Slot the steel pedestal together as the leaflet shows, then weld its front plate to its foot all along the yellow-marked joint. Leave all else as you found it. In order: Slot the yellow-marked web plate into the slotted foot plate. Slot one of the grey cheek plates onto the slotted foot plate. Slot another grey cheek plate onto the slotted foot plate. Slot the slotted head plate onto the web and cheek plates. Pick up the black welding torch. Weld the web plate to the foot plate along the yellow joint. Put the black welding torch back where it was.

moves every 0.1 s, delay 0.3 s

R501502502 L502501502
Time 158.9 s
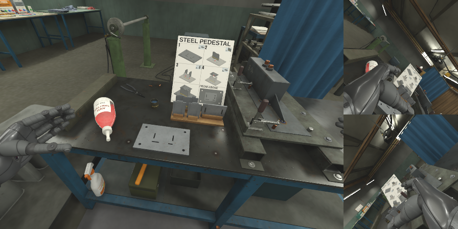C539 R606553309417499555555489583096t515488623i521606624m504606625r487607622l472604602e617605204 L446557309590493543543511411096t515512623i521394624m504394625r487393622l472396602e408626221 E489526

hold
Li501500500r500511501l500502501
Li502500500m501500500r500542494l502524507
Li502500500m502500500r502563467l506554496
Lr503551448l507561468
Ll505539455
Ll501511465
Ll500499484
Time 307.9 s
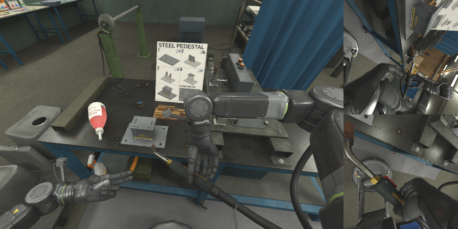C545 R518609296481556420552575540031t516523625i521569626m503569624r487569621l473564608e591560321 L459614298584446502450421463071t515496624i524411625m507410625r490460566l479461559e376601222 E492542

R498500503t502542482i499473490 L499503503
R497503506 L503505507
R497507511499502501500 L509509513
R496514520498503502500 L521515525499501501500
R496518527498503503500 L531521534499501502500
R496521530498502502500 L539525537
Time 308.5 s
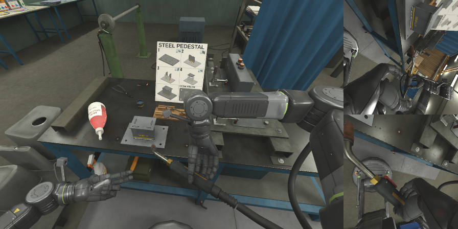C545 R518609296481556420552575540031t516523625i519569625m502569625r487569621l473564609e591560321 L460614299584446501450421463071t515496624i524411625m507410625r490460566l479461559e377602223 E492542

R496520527498502502500 L542527533499500501500
R496517522 L545526526500500500500
R496513516 L545524520500499499500
R496509510 L545520514501499499500
R497506507 L543515511501499499500
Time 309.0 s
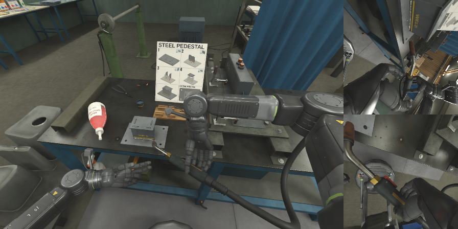C545 R517617307477553418550579537031t515524625i519569625m502569625r487569621l473564608e590565320 L475623312585447501451420465071t515496624i524411625m507410625r490460566l479461559e388615237 E492542

L538506507e515509505
L532499504500499500500e508505504
Rt501542481m502485494l500499500 L525494503e501501502
L521491502e500499501
L514493501e497498499
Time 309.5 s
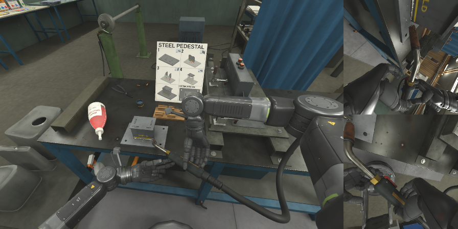C545 R516621311476553418550579536031t516524625i519569625m502569624r487569621l473564608e588567321 L497630319584445500449422463071t515496624i524411625m507410625r490460566l479461559e404625246 E492542

L508496501e495498497
L503500501
hold
hold
hold
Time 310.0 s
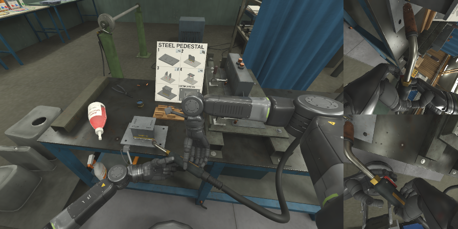C545 R516621311476553419550579536031t515524625i519569625m503569625r487569621l472564609e588567321 L506626319584445501450422463071t515496624i524411625m507410625r490460566l479461559e406625250 E492542

hold
Rt501542482l499498500
R498501503 L499503502t500494500i500505500m500504500
R499503505 L500506504t500493500i500506500m500505500
R499506507500501499500 L501508506m500505500
R499507508 L501509507t500494500i499503500
R499507508501500499500 L500509507t500500501i499500500
